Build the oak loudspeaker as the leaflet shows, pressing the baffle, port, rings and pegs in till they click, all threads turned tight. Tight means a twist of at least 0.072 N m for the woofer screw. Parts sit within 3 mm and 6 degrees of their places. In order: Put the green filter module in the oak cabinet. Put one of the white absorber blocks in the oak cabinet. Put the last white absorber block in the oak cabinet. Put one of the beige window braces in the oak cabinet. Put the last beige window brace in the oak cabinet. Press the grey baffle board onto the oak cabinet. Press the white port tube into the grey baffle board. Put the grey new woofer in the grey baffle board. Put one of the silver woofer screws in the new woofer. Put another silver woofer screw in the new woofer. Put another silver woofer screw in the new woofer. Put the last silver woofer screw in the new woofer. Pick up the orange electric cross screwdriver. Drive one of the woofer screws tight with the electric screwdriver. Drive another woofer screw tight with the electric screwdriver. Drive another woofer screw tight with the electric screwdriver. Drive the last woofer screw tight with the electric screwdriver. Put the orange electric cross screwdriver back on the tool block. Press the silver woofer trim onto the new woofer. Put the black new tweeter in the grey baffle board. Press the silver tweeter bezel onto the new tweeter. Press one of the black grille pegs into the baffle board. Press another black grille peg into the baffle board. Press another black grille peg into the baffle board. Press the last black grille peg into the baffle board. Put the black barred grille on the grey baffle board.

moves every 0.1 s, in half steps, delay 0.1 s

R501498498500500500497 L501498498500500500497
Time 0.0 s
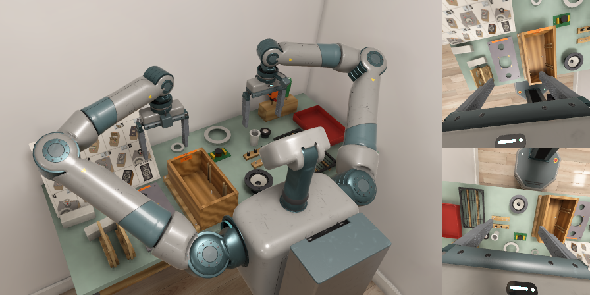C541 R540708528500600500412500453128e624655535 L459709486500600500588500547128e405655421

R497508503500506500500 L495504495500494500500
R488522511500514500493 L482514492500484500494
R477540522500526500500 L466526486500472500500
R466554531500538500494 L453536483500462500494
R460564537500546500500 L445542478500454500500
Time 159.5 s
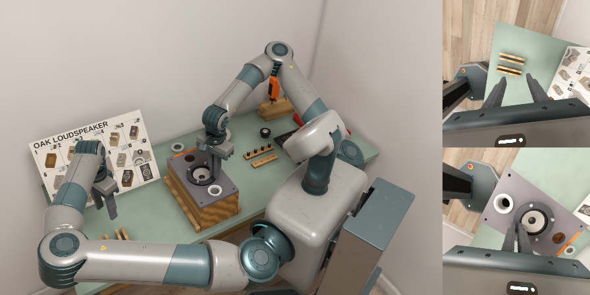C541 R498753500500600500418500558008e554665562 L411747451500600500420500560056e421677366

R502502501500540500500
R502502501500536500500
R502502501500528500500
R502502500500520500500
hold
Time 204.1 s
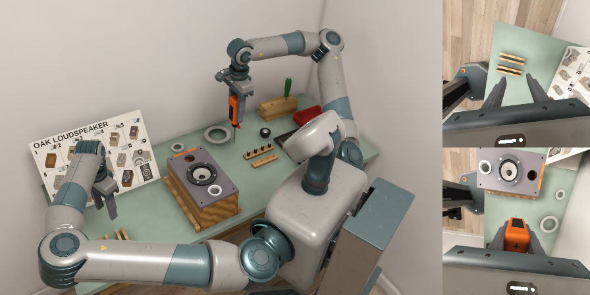C541 R519714541499600499450500586042e599657569 L411747451500600500420500560056e421677366

R562520621e574550515
R562518621e566548511
R562518621502502500500e562546508
R563516623e555542505
R563516623e548536503
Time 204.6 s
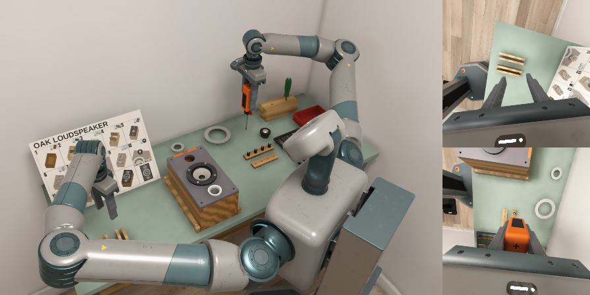C541 R532719568499600499451500587042e616668572 L411747451500600500420500560056e421677366

R563518623
R562518621
R561518621502502500500
R561516621
R561516621
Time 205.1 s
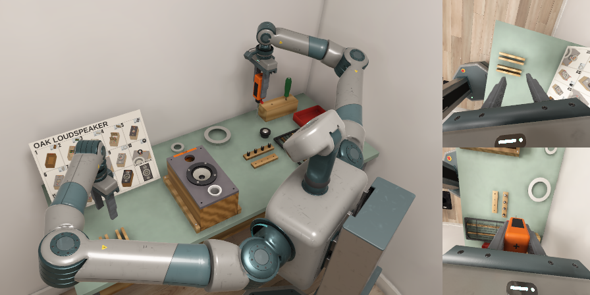C541 R546724594499600499451501587042e626676573 L411747452500600500420500560056e421677366

R561516621e502510501
R561516621
R561516621504502499500
R561516623
R558516620
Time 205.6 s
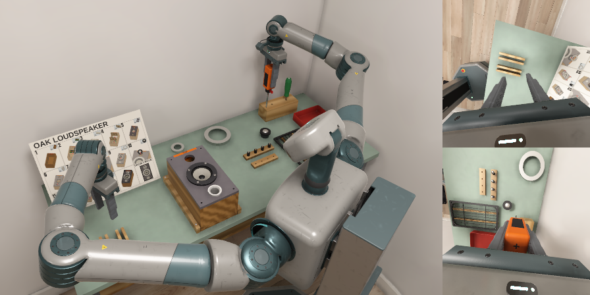C541 R559729621499600499452501588042e628680573 L411747452500600500420500560056e421677366

R551520607
R541526585
R525530553
R510528524
R499518506
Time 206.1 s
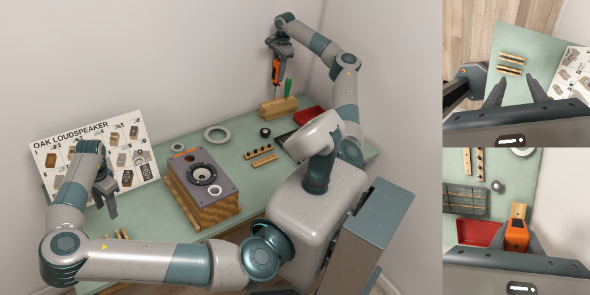C541 R570735642500600499453501588042e622682575 L411747452500600500420500560056e421677366

hold
hold
hold
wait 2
R499494494
R496492493
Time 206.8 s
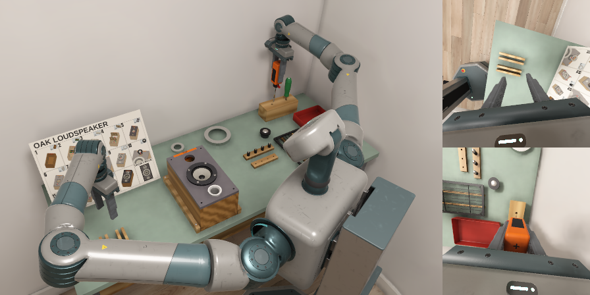C541 R570738643500600500453500588042e621683576 L411747452500600500420500560056e421677366

hold
hold
hold
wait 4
R494506493500502500500
R490518492e490502502
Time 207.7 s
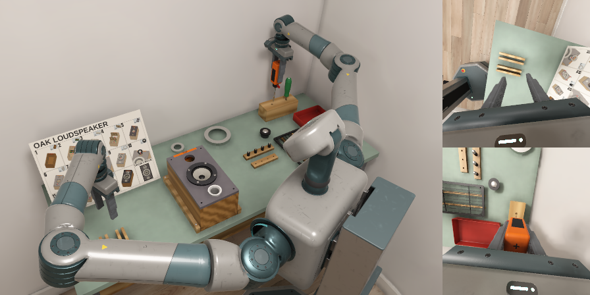C541 R569738643500600500453500588042e621683576 L411747452500600500420500560056e421677366

R490530492e494506501
R494538493
R499548494
R501558496
R501556498
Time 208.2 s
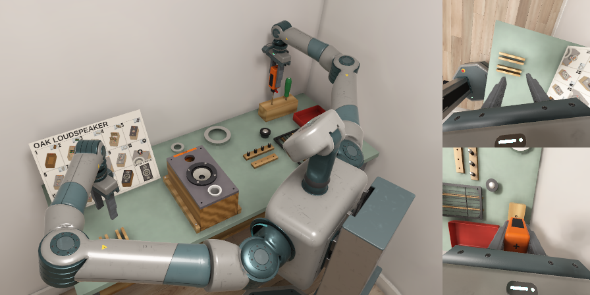C541 R568745642500600500453500588042e622685576 L411747452500600500420500560056e421677366

R501548498
R501536498
R501524496
R501512496
hold
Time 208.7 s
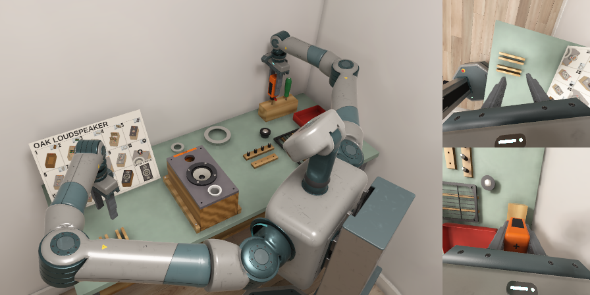C541 R568756642500600500453500588042e623689576 L411747452500600500420500560056e421677366

hold
hold
R499496496500500500518
hold
hold
R501498498
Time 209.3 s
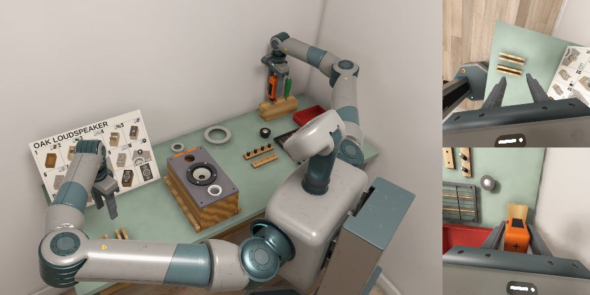C541 R568757642500600500453500588060e623690576 L411747452500600500420500560056e421677366

R501484498
R501458498
R500424498
R499396496
R501380496e476450496
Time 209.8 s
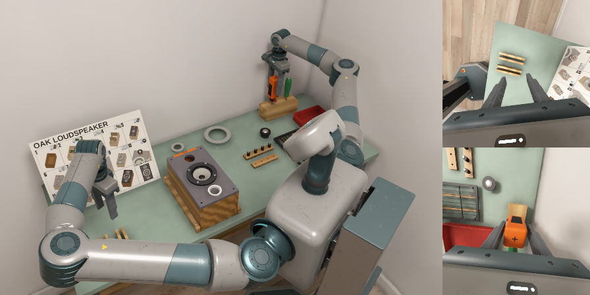C541 R568751642500600500453500588060e623688576 L411747452500600500420500560056e421677366

R501372496
R482388486500508500497
R449418469500524500500
R419456454500538500496
R402486446500546498500
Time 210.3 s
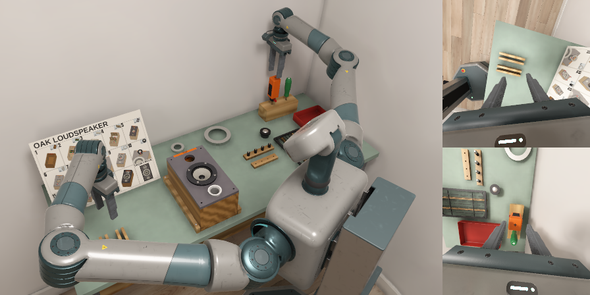C541 R566729641499600500456500590057e618678575 L411747451500600500420500560056e421677366

R398516445500548500500
R400542444500548500500
R404566445500546500497e458512506
R409584448500544500500
R414594451499540502500
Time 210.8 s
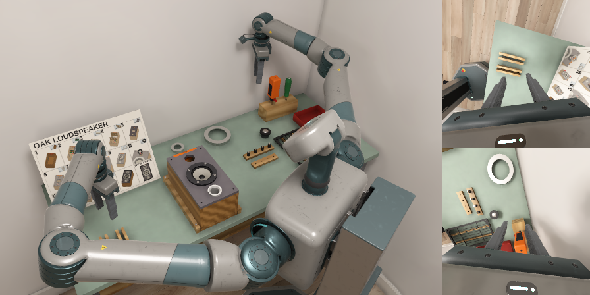C541 R543732629500600500491500600050e609678576 L411747451500600500420500560056e421677366

R416600453499540502500
R419602454500540502497
R419602454500540502500
R419602454500538502500
R419600454500538502500e429532503
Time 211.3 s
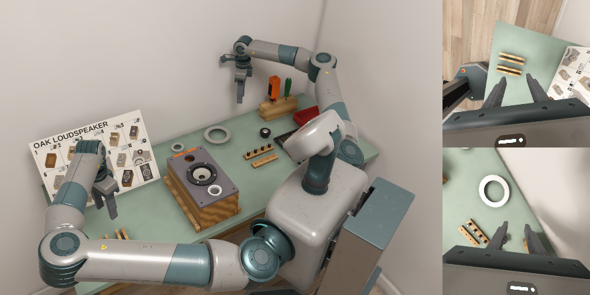C541 R525754620500600500522500598047e600684578 L411747451500600500420500560056e421677366

R423596455500536502500
R430586459500534502500
R447574470498526500497
R504496501500500498500
R499502496498500499503
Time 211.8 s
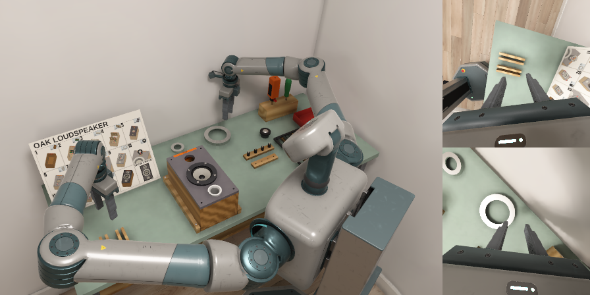C541 R512769613498600502541499591044e592689578 L411747451500600500420500560056e421677366

hold
hold
hold
R491502482500502498497
R477506464500504498500
